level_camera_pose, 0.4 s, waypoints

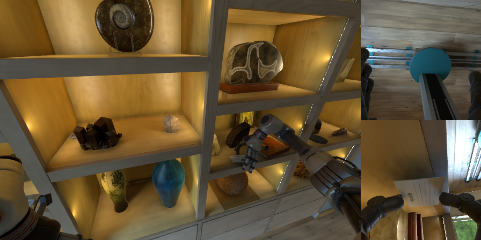R 314 519 614, -51 86 -6, 9 -1 -100, 42, tips 0 -30 129, 23 83 143, 0 30 131, -23 82 143. L -295 454 171, 8 99 7, 96 -9 28, 126, tips 0 76 145, 23 -74 147, 0 -74 147, -23 -74 147. Base. Camera 1470, 0 43 90, 100 0 0
R579630403449586494509499400042t500500500i500500500m500500500r500500500 L426614293508599507596491528126t500500500i500500500m500500500r500500500 B500500500

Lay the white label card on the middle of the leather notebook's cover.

R596627407451586516465498406027t500505498m500493497
